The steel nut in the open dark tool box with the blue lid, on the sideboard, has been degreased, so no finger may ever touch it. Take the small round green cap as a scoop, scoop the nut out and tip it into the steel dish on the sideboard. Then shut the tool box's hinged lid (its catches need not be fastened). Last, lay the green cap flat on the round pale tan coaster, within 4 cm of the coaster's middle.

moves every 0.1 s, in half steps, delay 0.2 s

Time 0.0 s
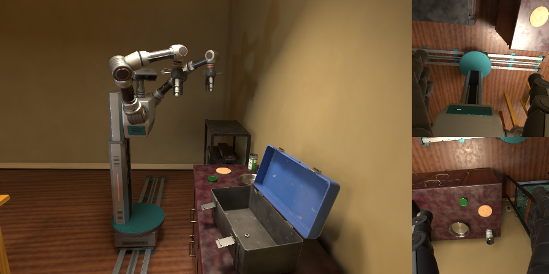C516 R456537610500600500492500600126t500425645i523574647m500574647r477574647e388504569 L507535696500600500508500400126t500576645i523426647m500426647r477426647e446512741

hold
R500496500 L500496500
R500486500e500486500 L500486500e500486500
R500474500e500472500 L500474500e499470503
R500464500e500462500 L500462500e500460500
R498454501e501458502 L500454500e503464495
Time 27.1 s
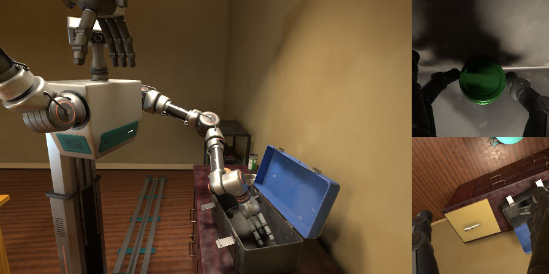C516 R443498386500600500523500597126t500425645i523574647m500574647r477574647e365465368 L559653459552585501496501600058t500541645i523417643m500466646r477411640e503565531

L497502499500506487500
L503502501
hold
hold
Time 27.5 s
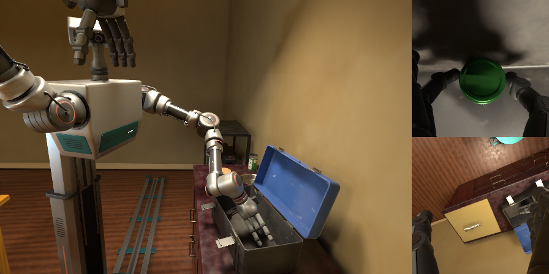C516 R443498386500600500523500597126t500425645i523574647m500574647r477574647e365465368 L559653459559581500499500600058t500541645i523417643m500466646r477411640e503567532

hold
L504500501
L509500501
L509502501
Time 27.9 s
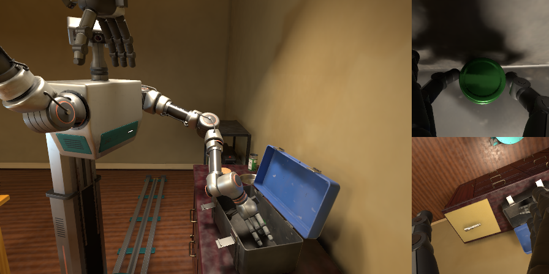C516 R443498386500600500523500597126t500425645i523574647m500574647r477574647e365465368 L559653459559581500499500600058t500541645i523417643m500466646r477411640e503566532

L506502500
hold
L503502501
hold
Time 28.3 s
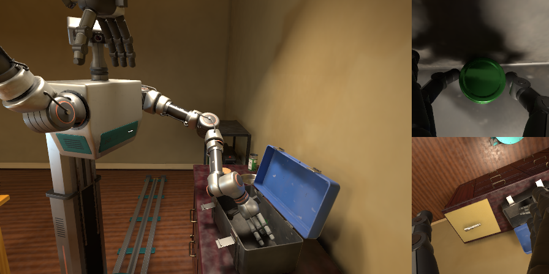C516 R443498386500600500523500597126t500425645i523574647m500574647r477574647e365465368 L560653459559581500499500600058t500541645i523417643m500466646r477411640e503567531

hold
L503502501501502496500
L503502501502502493500
L501500497501502496500
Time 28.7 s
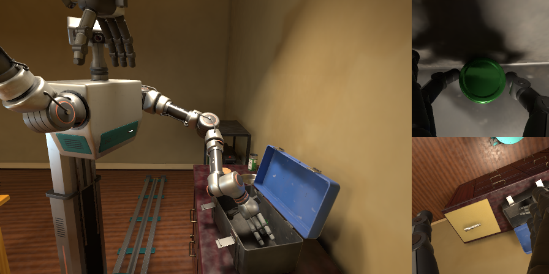C516 R443498386500600500523500597126t500425645i523574647m500574647r477574647e365465368 L561653459560580500500500600058t500541645i523417643m500466646r477411640e503567532

L504496492
L505490488
L505488488
hold
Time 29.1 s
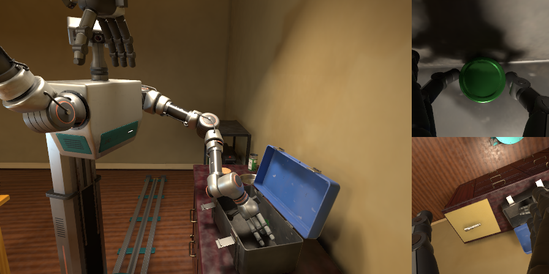C516 R443498386500600500523500597126t500425645i523574647m500574647r477574647e365465368 L561652458561579500501500600058t500541645i523417643m500466646r477411640e502567531

hold
L503504501500498500500
L503510501500496500500
L503512501499496498500
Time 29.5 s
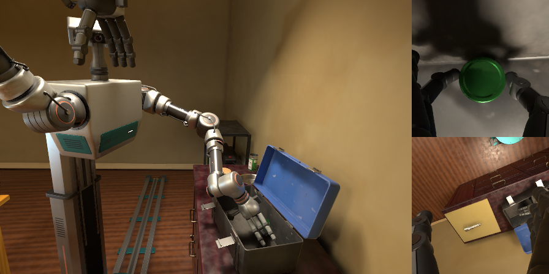C516 R443498386500600500523500597126t500425645i523574647m500574647r477574647e365465368 L561651457561579500500500600058t500541645i523417643m500466646r477411640e502566530

L501510502499496498500t500475494i500501500m500535489
L503506501
hold
Li500503501
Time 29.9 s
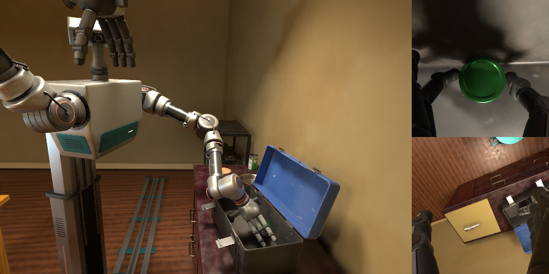C516 R443498386500600500523500597126t500425645i523574647m500574647r477574647e365465368 L562653458562579502497500600058t500541645i523419644m500465646r477411640e502568529

hold
hold
L501504502500504500500
L498502501500506500500
L501498496500504500500
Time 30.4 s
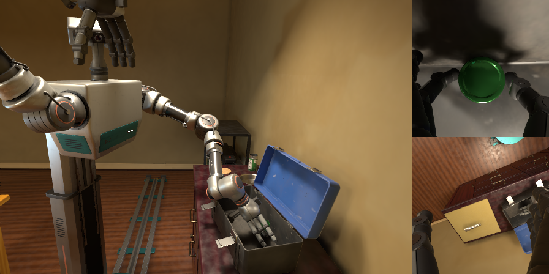C516 R443498386500600500523500597126t500425645i523574647m500574647r477574647e365465368 L561653458562579501499500600058t500540644i523421645m500465646r477411640e502568529

L504494492
L505490488
L503490489
L500494494
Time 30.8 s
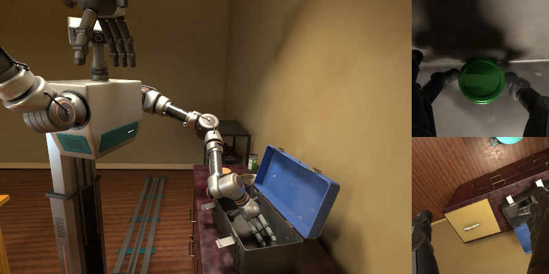C516 R443498386500600500523500597126t500425645i523574647m500574647r477574647e365465368 L562651456561579500500500600058t500540644i523421645m500465647r477411640e502567529

hold
L500504500
L501510502500496500500
L501512502
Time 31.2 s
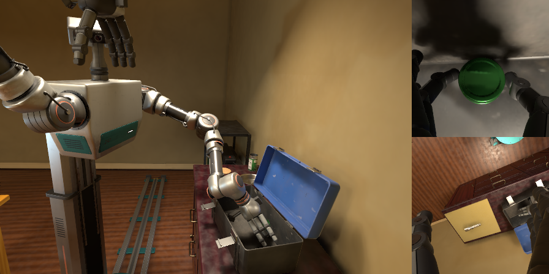C516 R443498386500600500523500597126t500425645i523574647m500574647r477574647e365465368 L562651455562579500500500600058t500540644i523421645m500465647r477411640e502567528

L500510500500496500500
L503504501
hold
hold
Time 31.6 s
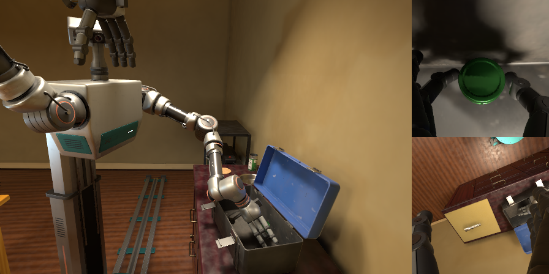C516 R443498386500600500523500597126t500425645i523574647m500574647r477574647e365465368 L562653456561579502497500600058t500540644i523421645m500465647r477411640e501569527

hold
L503502501501498497500
L504502501501496496500
L503502501e500498494
L504502501501498496500
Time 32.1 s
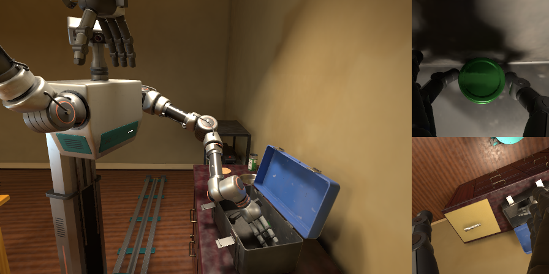C516 R443498386500600500523500597126t500425645i523574647m500574647r477574647e365465368 L563653456563578503496500600058t500540644i523421645m500465647r477411640e500569526

L504498499501500496500
L503494495501500496500
L504492492500498494500
L501490491501496491500
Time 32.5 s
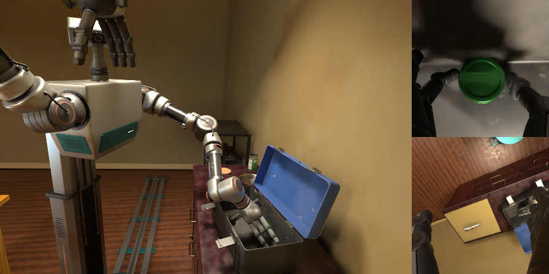C516 R443498386500600500523500597126t500425645i523574647m500574647r477574647e365466368 L563652455565576504495499600058t500540644i523421645m500465647r477411640e500569525

L502492493501496491500
L501494496500496494500
hold
hold
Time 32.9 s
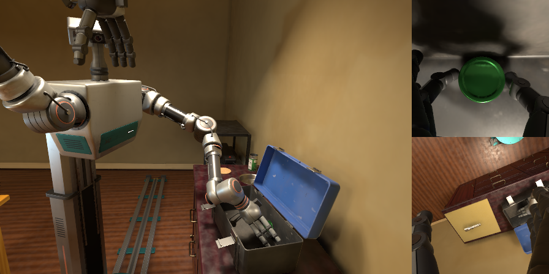C516 R443498386500600500523500597126t500425645i523574647m500574647r477574647e365466368 L564650454569572506492499600058t500540644i523421645m500465647r477411640e499569523

hold
hold
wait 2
L503506501501500502500
L501510502500500506500
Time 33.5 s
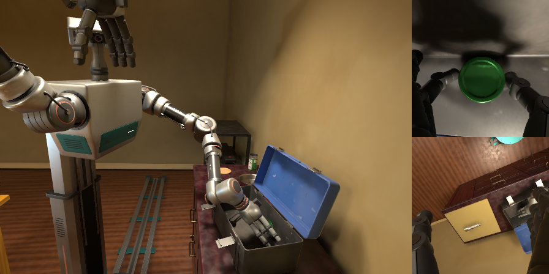C516 R443498386500600500523500597126t500425645i523574647m500574647r477574647e365466368 L563650454569572506492499600058t500540644i523421645m500465647r477411640e499569523

L501510504499500509500
L504510505499500509500
L503506503498500507500
L502502499499500504500
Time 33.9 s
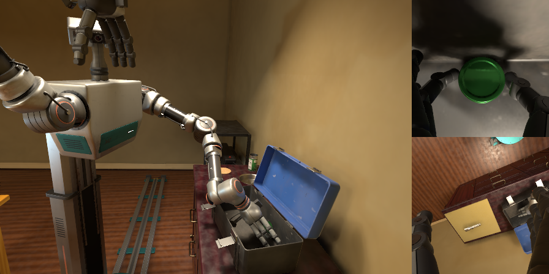C516 R443498386500600500523500597126t500425645i523574647m500574647r477574647e365466368 L564653455565576506492499600058t500540644i523421645m500465647r477411640e499570523

L501498497500504500500
L500496494500506494500
L500494492501502491500
L500490492501498491500
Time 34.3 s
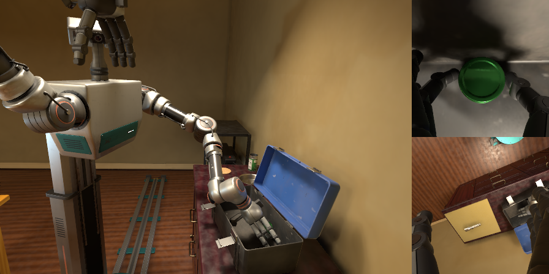C516 R443498386500600500523500597126t500425645i523574647m500574647r477574647e365466368 L564652454565576504495500600058t500540644i523421645m500465647r477411640e499570524

L502490493501496491500
L503494497500496494500
hold
hold
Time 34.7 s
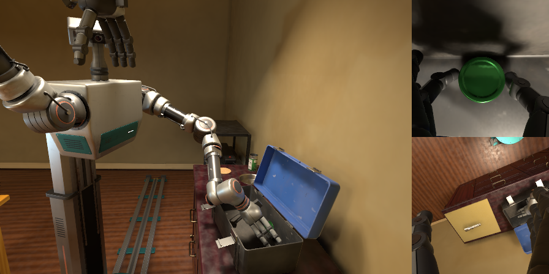C516 R443498386500600500523500597126t500425645i523574647m500574647r477574647e365466368 L564650453569572506492499600058t500540644i523421645m500465647r477411640e499570522

hold
hold
L501506502501500504500
L501510502500500506500
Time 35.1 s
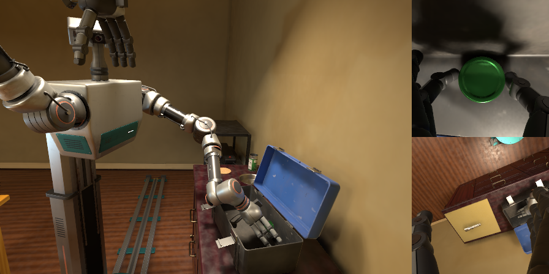C516 R443498386500600500523500597126t500425645i523574647m500574647r477574647e365466368 L564650453569572506492500600058t500540644i523421645m500465647r477411640e499570522

L501510502499500509500
L502510506499500509500
L503506503500500506500
L503504501499500504500
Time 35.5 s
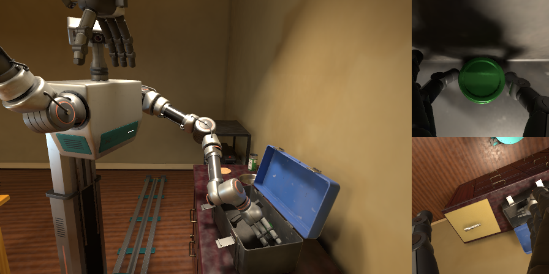C516 R443498386500600500523500597126t500425645i523574647m500574647r477574647e365466368 L564652453565576505492500600058t500540644i523421645m500465647r477411640e499570522

L501498497500504500500
L498494494500506494500
L500492492501502491500
L501492491501498491500e496496487
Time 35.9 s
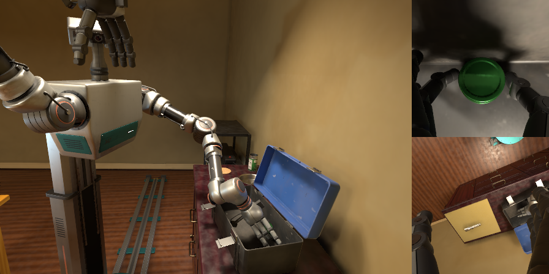C516 R443498386500600500523500597126t500425645i523574647m500574647r477574647e365466368 L564652453565576504495500600058t500540644i523421645m500465647r477411640e499570522

L500492494501496491500e496496487
L501494497500496494500
L500498500
hold
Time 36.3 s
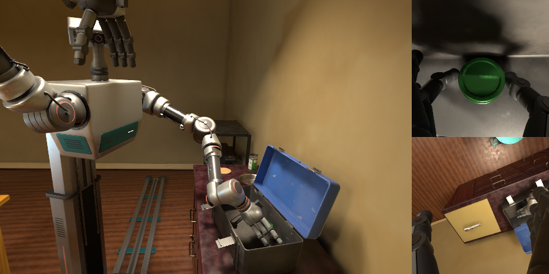C516 R443498386500600500523500597126t500425645i523574647m500574647r477574647e365466368 L564651452569572506492499600058t500540644i523421645m500465647r477411640e498570520

hold
hold
hold
L500506500500500506500
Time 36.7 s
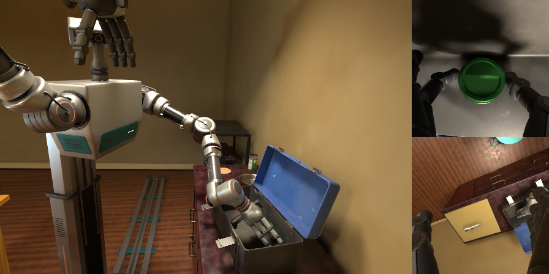C516 R443498386500600500523500597126t500425645i523574647m500574647r477574647e365466368 L564650452569572506492499600058t500540644i523421645m500465647r477411640e498570520

L499512498499500511500
L497512497497500511500
L497508497499500511500
L498502494500500508500
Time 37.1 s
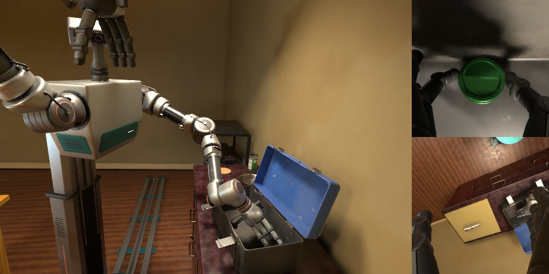C516 R443498386500600500523500597126t500425645i523574647m500574647r477574647e365466368 L564653451565576505492500600058t500540644i523421645m500465647r477411640e498570520

L497500490499500504500
L500500492499502503500
L505500494
L508502498501502496500
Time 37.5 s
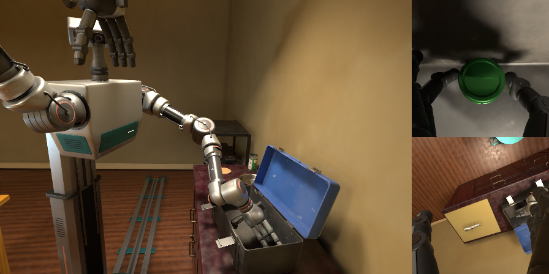C516 R443498386500600500523500597126t500425645i523574647m500574647r477574647e365466368 L564653450561579505493499600058t500540644i523421645m500465647r477411640e497570518

L506502500500502494500
L504498499500500494500
L503496495500500494500
L501492491502500493500
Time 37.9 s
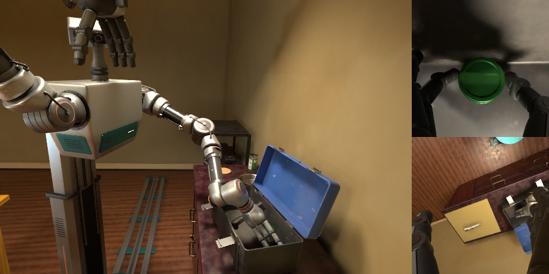C516 R443498386500600500523500597126t500425645i523574647m500574647r477574647e365466368 L565653450564577505494499600058t500540644i523421645m500465647r477411640e497571518

L501490491501500491500
L501490496500498492500
L500494500500496494500
hold
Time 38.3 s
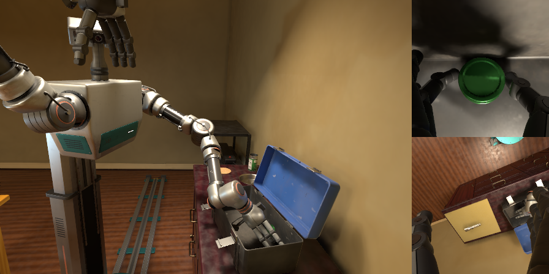C516 R443498386500600500523500597126t500425645i523574647m500574647r477574647e365466368 L565651448568573505493499600058t500540644i523421645m500465647r477411640e496571516

hold
hold
L500504500499500504500
L500508500499500509500
L501510502499500509500
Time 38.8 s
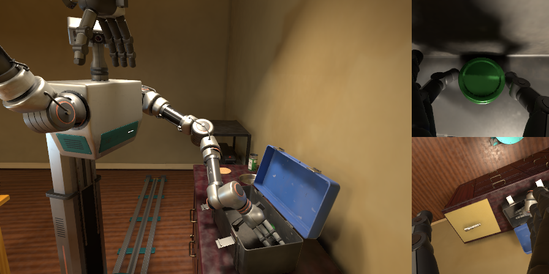C516 R443498386500600500523500597126t500425645i523574647m500574647r477574647e365466368 L565651448569572506492499600058t500540644i523421645m500465647r477411640e496571516

L499510504499500509500
L501506504500500506500
L502502499499500504500
L499498496500504500500
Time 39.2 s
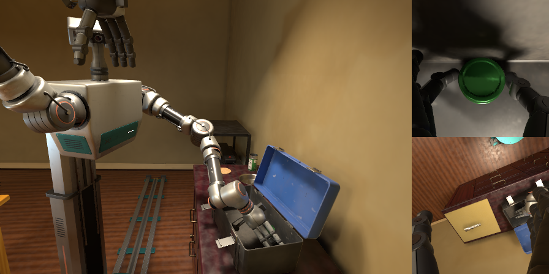C516 R443498386500600500523500597126t500425645i523574647m500574647r477574647e365466368 L565653449564577506492500600058t500540644i523421645m500465647r477411640e496572516

L498496494500506494500
L500492494501504491500
L501490491501498491500
L502492493500496494500
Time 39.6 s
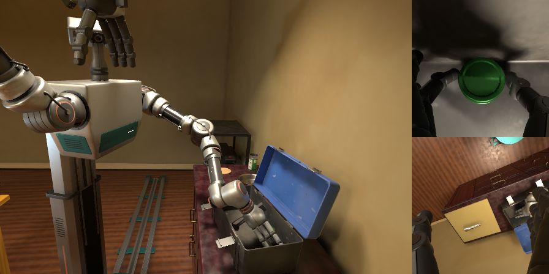C516 R443498386500600500523500597126t500425645i523574647m500574647r477574647e365466368 L565652448566575504495500600058t500540644i523421645m500465647r477411640e496572516

L499496496501496496500
L500496500
hold
hold
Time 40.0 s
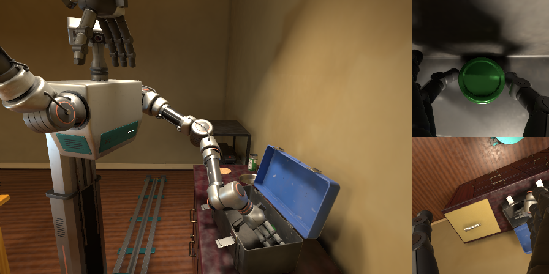C516 R443498386500600500523500597126t500425645i523574647m500574647r477574647e365466368 L565651447569572506492499600058t500540644i523421645m500465647r477411640e495572514

hold
L502498499501496496500
L502494499501494491500
L499484498502494487500
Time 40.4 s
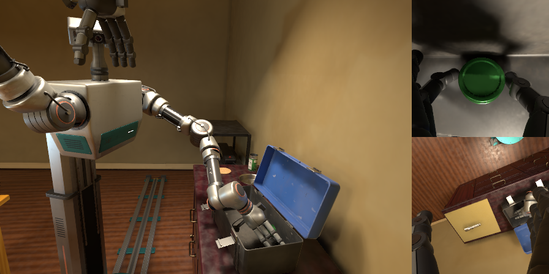C516 R443498386500600500523500597126t500425645i523574647m500574647r477574647e365466368 L566650447570571507491499600058t500540644i523421645m500465647r477411640e495572514

L497476499503494482500
L497478499502496485500
L497484499501498489500e497506503
L500490500e497508503
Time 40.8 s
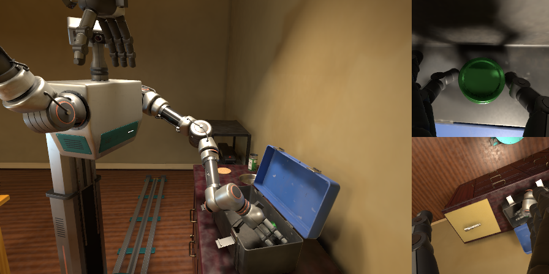C516 R443498386500600500523500597126t500425645i523574647m500574647r477574647e365466368 L566646447576563511487499599058t500540644i523421645m500465647r477411640e494572512

hold
hold
hold
L502498499
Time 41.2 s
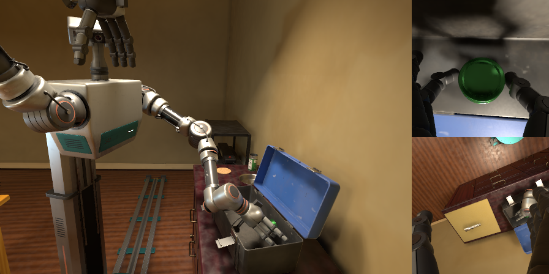C516 R443498386500600500523500597126t500425645i523574647m500574647r477574647e365465368 L566645447578562511486499599058t500540644i523421645m500465647r477411640e494573513

L503494501
L503496501
hold
hold
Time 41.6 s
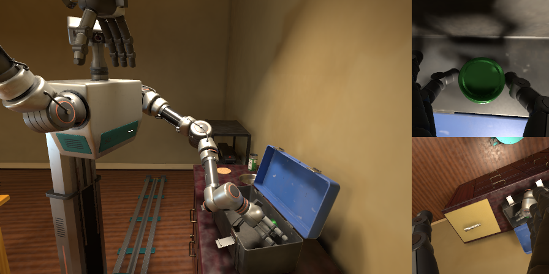C516 R443498386500600500523500597126t500425645i523574647m500574647r477574647e365465368 L566644447578562511486499599058t500540644i523421645m500465647r477411640e494573513

hold
R505502503507498496500t500502500i500498500m500498500r500498500 L500482500503500495500
R510504505513498489500t500508500i500492500m500492500r500492500 L497462499503500489500
R514504506519496486500t500512500i500488500m500488500r500488500 L493444498502500487500
